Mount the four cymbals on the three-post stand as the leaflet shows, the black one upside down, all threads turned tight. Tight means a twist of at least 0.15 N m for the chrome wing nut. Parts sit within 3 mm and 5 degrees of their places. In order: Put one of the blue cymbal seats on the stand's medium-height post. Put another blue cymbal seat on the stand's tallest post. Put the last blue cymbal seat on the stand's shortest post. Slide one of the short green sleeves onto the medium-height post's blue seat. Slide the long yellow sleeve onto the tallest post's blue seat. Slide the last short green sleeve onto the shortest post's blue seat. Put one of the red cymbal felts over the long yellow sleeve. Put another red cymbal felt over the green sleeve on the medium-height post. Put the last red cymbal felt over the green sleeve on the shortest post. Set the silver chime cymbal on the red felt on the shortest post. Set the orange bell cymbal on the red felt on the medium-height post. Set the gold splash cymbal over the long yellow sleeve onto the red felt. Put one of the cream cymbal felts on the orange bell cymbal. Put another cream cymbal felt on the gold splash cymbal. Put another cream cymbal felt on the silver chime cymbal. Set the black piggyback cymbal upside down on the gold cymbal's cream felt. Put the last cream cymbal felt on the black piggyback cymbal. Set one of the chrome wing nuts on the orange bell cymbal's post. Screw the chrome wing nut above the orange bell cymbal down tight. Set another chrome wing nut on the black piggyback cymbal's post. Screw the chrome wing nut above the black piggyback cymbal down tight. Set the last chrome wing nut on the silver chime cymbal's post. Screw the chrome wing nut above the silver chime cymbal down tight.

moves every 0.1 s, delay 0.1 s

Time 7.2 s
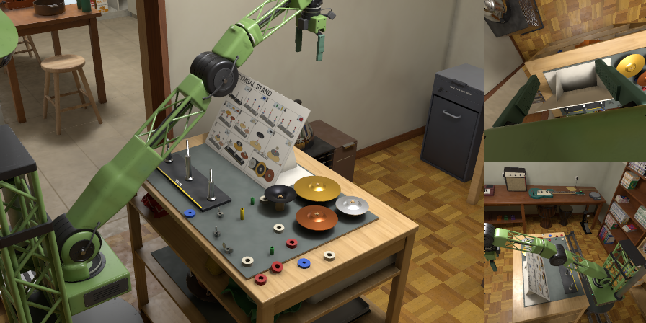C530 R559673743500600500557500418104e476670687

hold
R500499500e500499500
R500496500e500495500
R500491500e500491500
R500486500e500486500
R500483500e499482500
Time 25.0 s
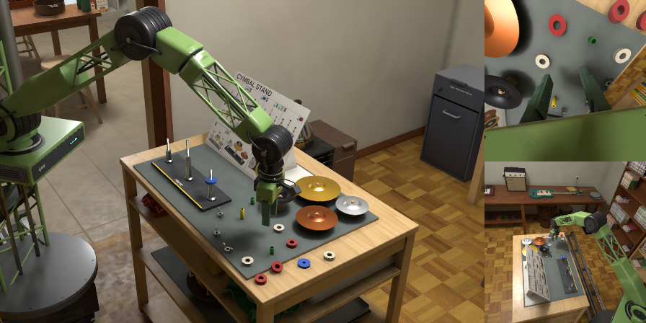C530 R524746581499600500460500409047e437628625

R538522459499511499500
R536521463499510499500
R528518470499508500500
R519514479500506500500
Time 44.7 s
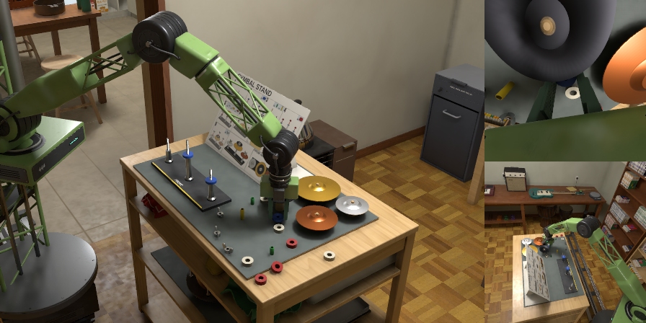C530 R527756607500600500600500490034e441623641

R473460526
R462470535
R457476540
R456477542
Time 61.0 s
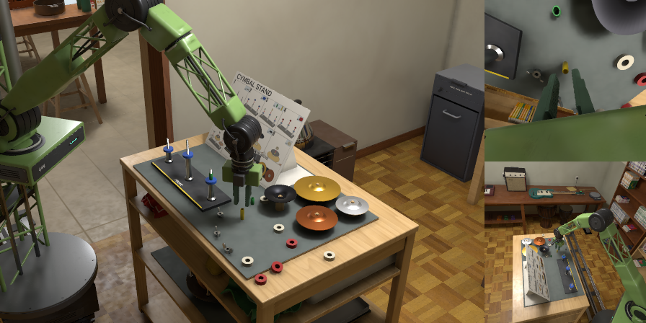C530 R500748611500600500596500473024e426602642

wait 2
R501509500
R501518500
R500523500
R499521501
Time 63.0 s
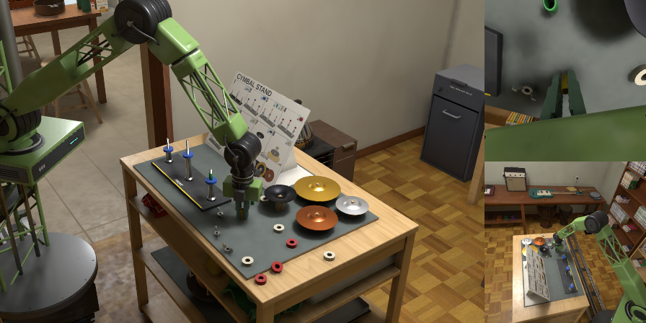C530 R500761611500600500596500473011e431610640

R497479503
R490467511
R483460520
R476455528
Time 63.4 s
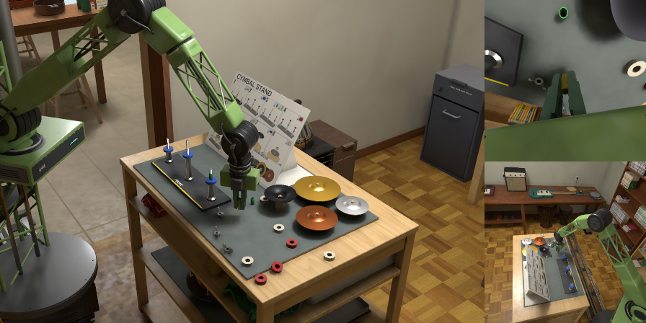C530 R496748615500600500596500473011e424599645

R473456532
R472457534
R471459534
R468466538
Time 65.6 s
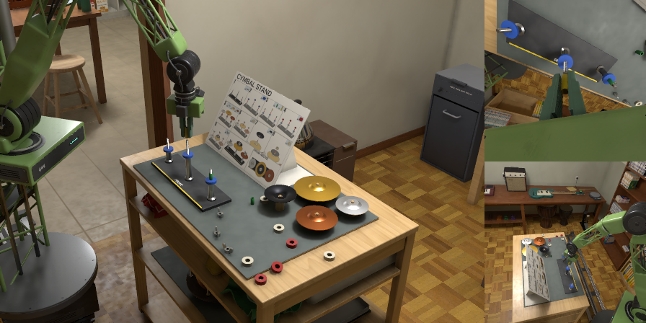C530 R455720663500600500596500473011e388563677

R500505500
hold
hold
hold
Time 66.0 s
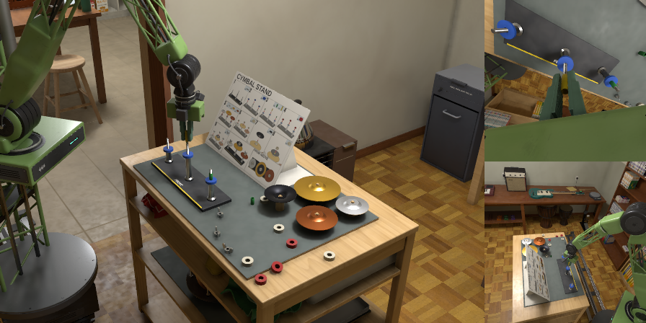C530 R455721663500600500596500473011e389564677

R500511500
R500522500
R501527500
R500524500
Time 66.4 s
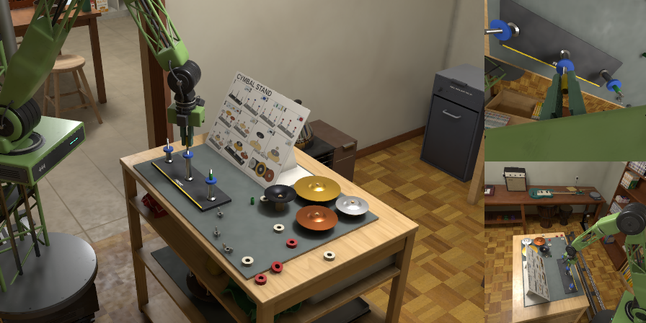C530 R455729663500600500596500473011e395567675

R500516500
R500506500500500500510
R500500500500500500509
hold
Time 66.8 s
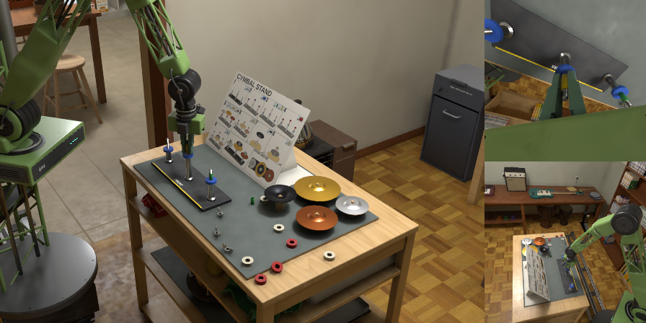C530 R455733663500600500596500473019e398570675

hold
hold
R500500500
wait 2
R500490500
R500477500500500500504
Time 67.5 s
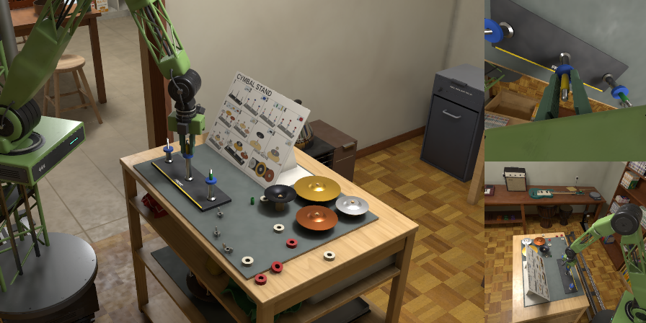C530 R455732663500600500596500473020e397569675

R500462499
R505457496500501500500
R522476486500504500500
R541504476500508500500
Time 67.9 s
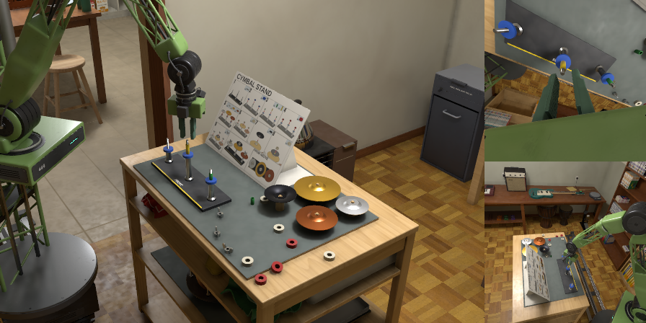C530 R457717662500600500596500472024e388563677

R549526471500509500500
R545532472500509500500
R545536473500509500500
R545537473500508500500
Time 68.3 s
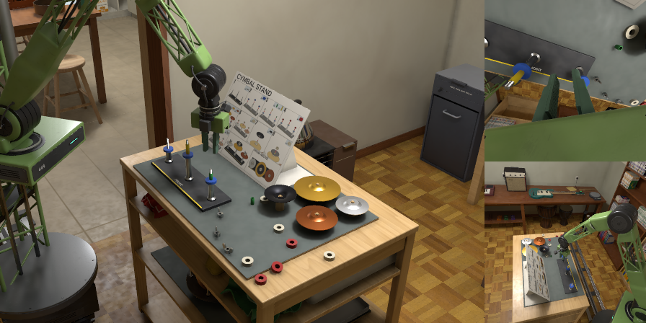C530 R479729648499600500591501458024e408578667

R545536473500508499500
R544536473500509499500
R542535474499508499500
R538531477499507499500
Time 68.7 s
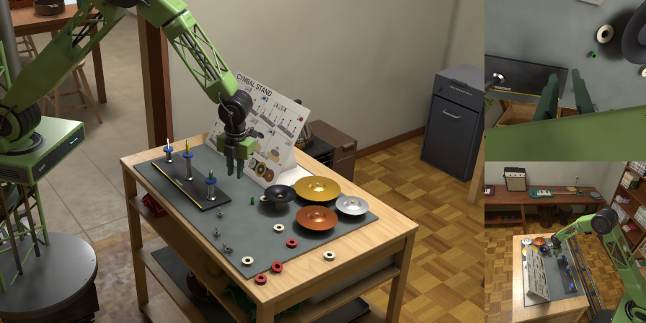C530 R499744636499600500585501447024e425595658

R529524483500505499500
R519516489500504499500
R509507495
R503503498
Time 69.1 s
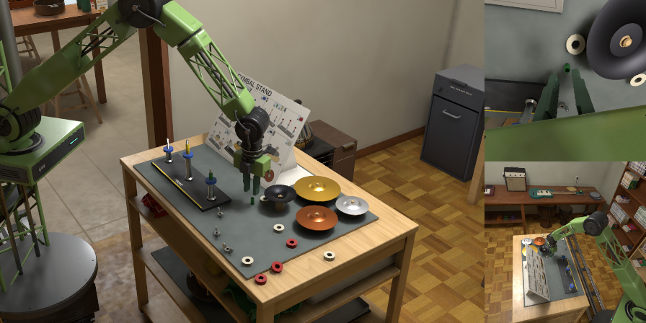C530 R508752631500600500581500442024e432604655

hold
hold
hold
hold
hold
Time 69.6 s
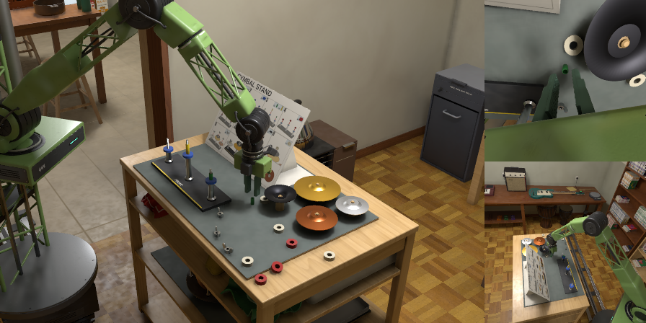C530 R508752631500600500581500442024e432604655

R500506500
R501513500
R501517500
R500516500
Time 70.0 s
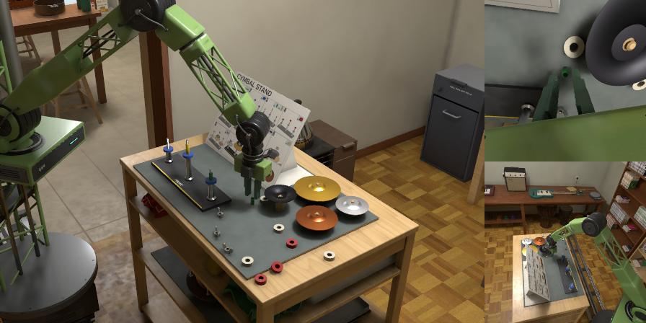C530 R508755631500600500581500442024e433606654

R500514500
R500511500
R500507500
R500503500
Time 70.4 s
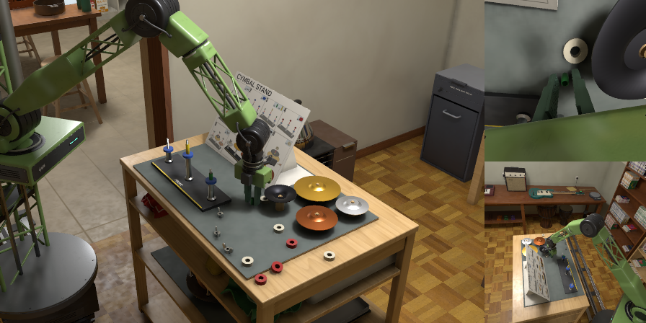C530 R508761631500600500581500442024e436610653

hold
R500500500500500500483
hold
hold
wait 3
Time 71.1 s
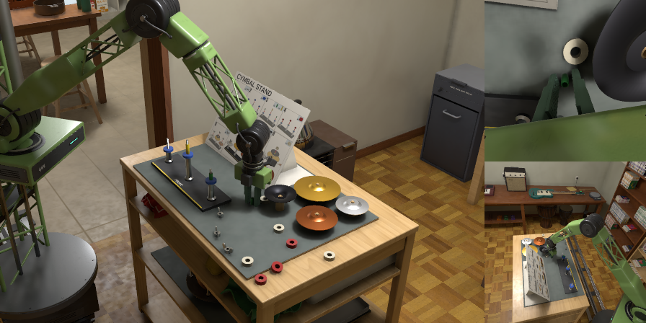C530 R508761631500600500581500442019e436610653

hold
hold
hold
hold
R499490501
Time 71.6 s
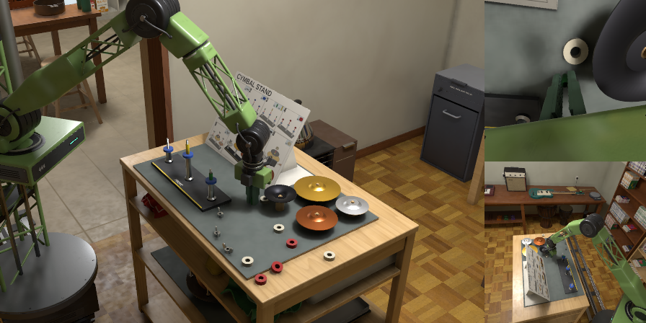C530 R508761631500600500581500442011e436610653

R495478504
R482469515
R469467526
R461467534
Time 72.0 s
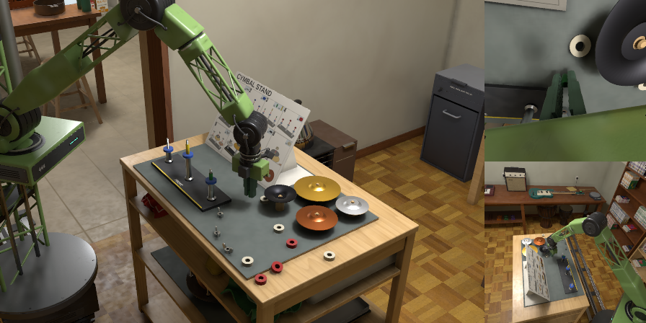C530 R503752635501600500581499442011e428598658

R457469537
R456470537
R455469537
R455470538
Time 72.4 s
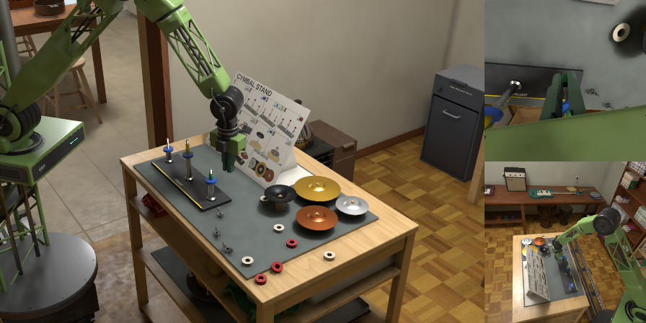C530 R484738651501600500581499442011e412581669

R455471539
R454477540
R452486540
R451498541
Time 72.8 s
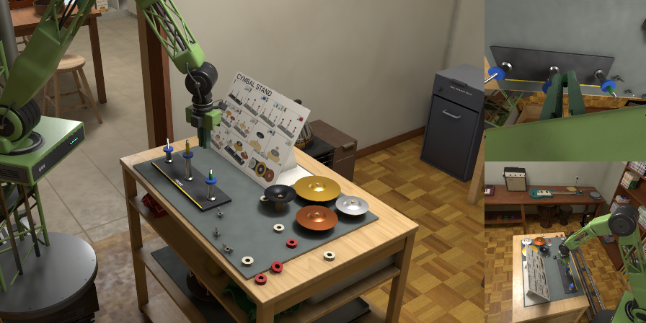C530 R466727666501600500581499442011e399570678

R451507542
R453511540
R457511537
R468508528
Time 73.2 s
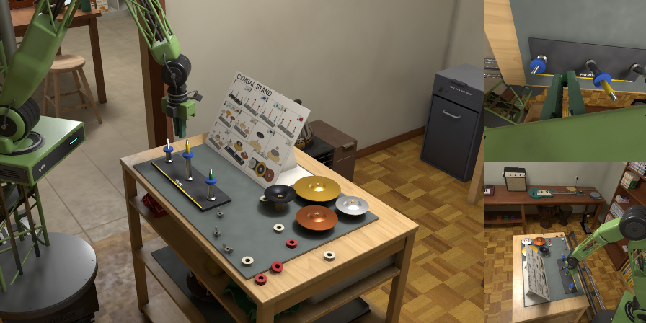C530 R442729686501600500581499442011e389562691

R479506518
R490503508
R497501503
hold
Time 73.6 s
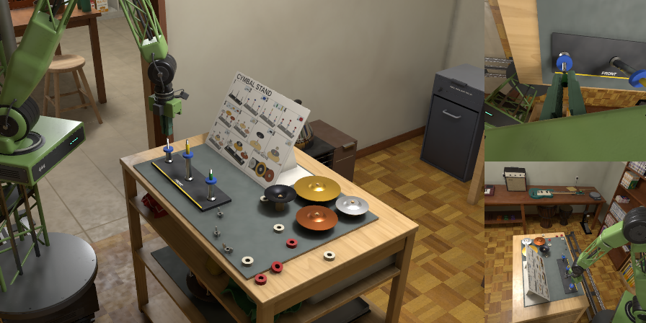C530 R434731693500600500581500442011e388562693

hold
hold
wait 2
R500505500
R500510500
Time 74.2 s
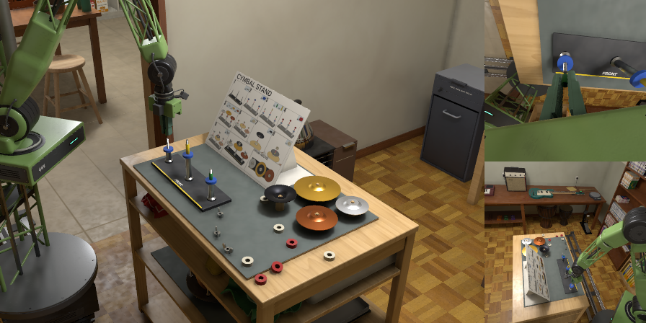C530 R434732693500600500581500442011e389562693

R501511500
R500509500
R500505500
hold
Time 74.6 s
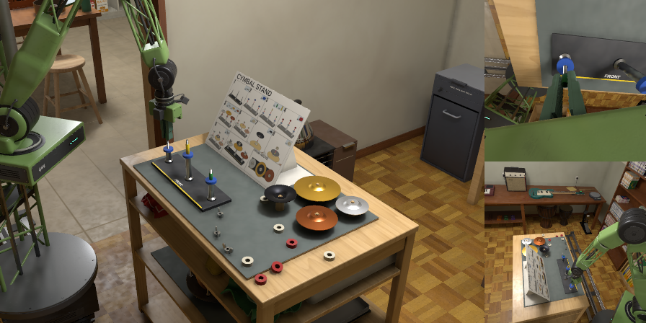C530 R434736693500600500581500442011e393565693

hold
R500500500
R500501500
R500508500
R500515500
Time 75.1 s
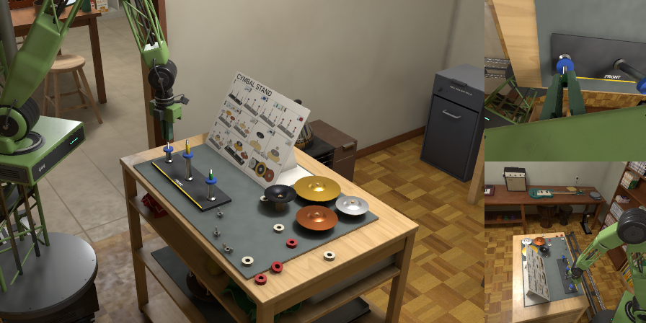C530 R434736693500600500581500442011e393565693

R500518500
R500517500
R500511500
R500505500500500500510
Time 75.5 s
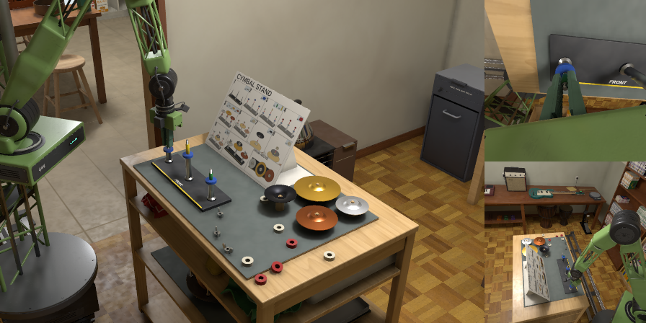C530 R434744693500600500581500442011e401570693

R500500500500500500509
hold
R500500500
hold
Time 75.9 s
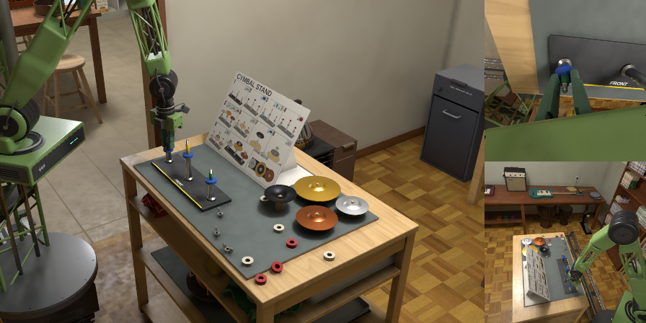C530 R434744693500600500581500442020e401570693

hold
R500489500
R501477499500500500524
R504463494
R512456487
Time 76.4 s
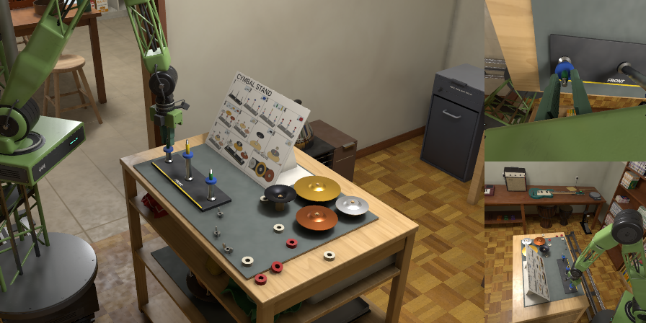C530 R435737692500600500581500442023e392564693

R522457474
R533466463
R538473458
R539477456
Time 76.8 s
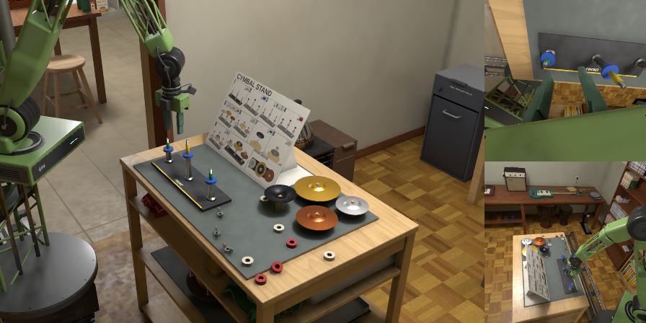C530 R446720680500600500581500442044e383560685

R540487454
R542497453
R542506453
R541513454
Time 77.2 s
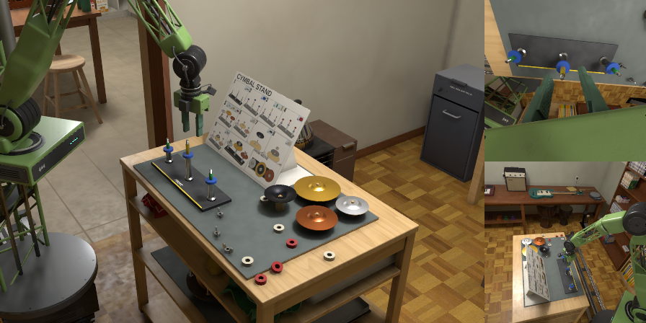C530 R464715660500600501582501442044e392566674

R540519454
R540521455
R540522455
R540523455
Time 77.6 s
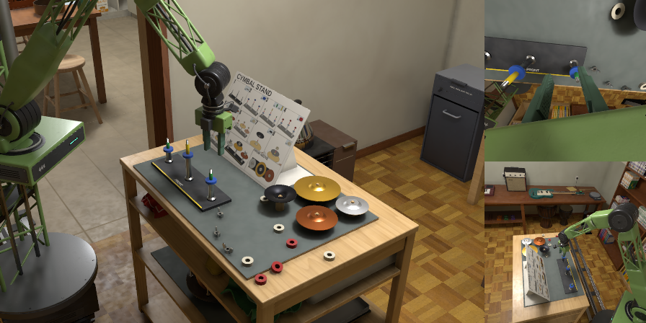C530 R482723639500600501581501442044e407578661

R540523455
R540523456
R540524456
R540525456
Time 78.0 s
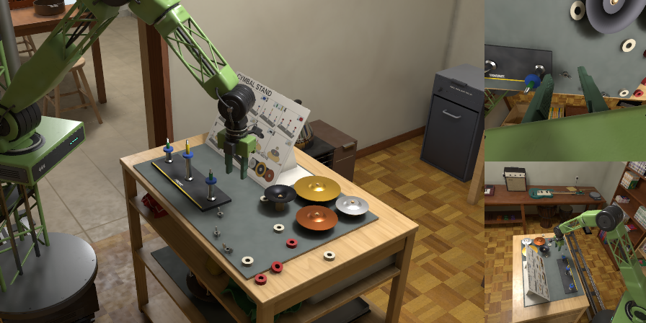C530 R500733620499600501581501442044e421595649

R540525456
R540525457
R540524456
R539524456
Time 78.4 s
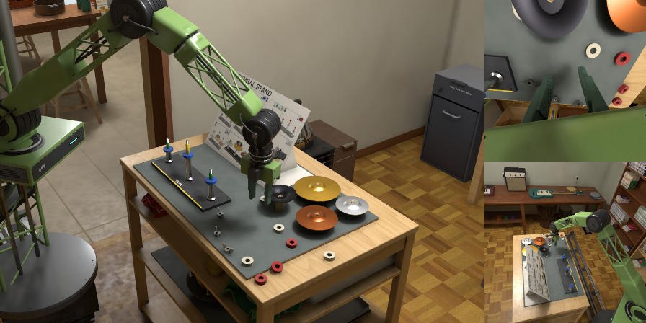C530 R517743600499600501581501442044e433615636

R538524459
R535522462
R526517472
R517511483
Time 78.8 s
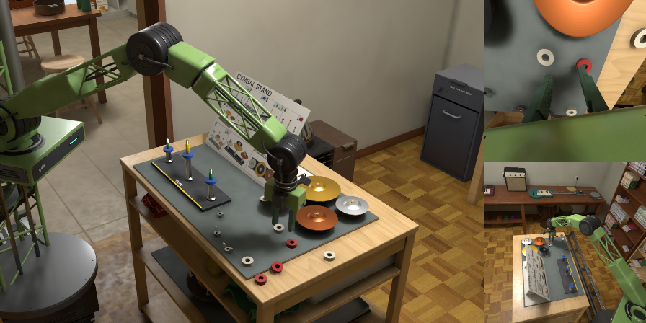C530 R533752582499600501581501442044e442636626

R510505492
hold
hold
R500499500
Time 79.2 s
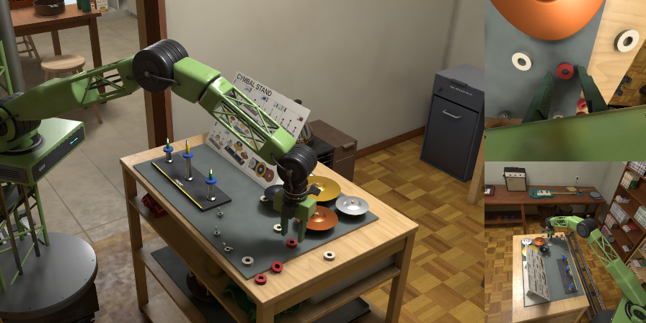C530 R536754579500600500581500442044e443639625

hold
hold
hold
R500508500
R500515500
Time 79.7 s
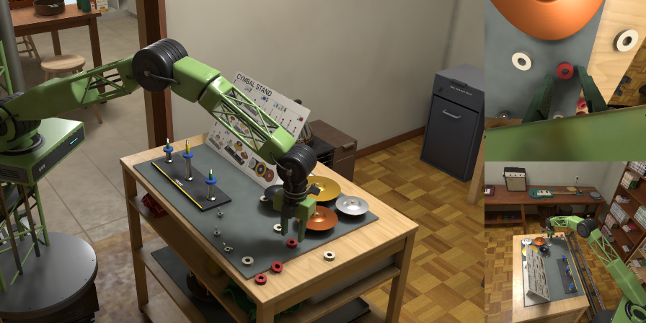C530 R536755579500600500581500442044e444640625

R500516500
R499512500
R499508500
R500504500
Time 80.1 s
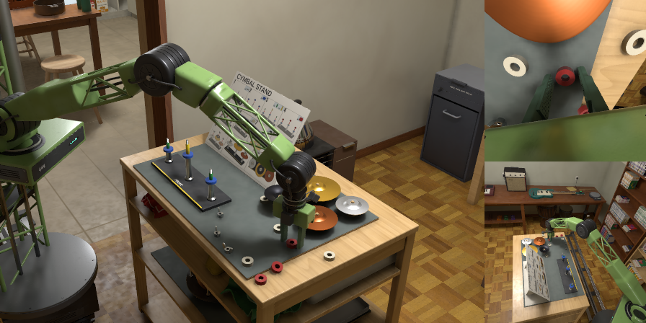C530 R536761579500600500581500442044e445643624

hold
R500501500500500500479
hold
hold
